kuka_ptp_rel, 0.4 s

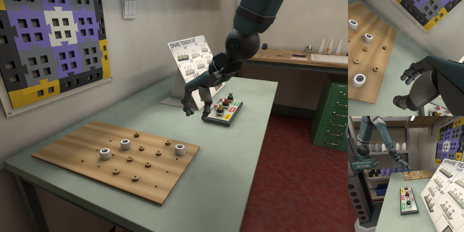R joints 27 24 135 -16 -3, 465 -191 104, -1 -2 -100, 91 -42 0, 38, tips 15 20 124, 24 73 125, 7 73 125. Torso joints 655. Base. Camera 316 395 375, 32 -85 -42, -93 -36 0

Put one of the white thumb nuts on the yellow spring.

PTP_REL {A1 -8.94, A2 5.32, A3 1.15, A4 -6.43, A5 -0.42}
GRIP(38.0)
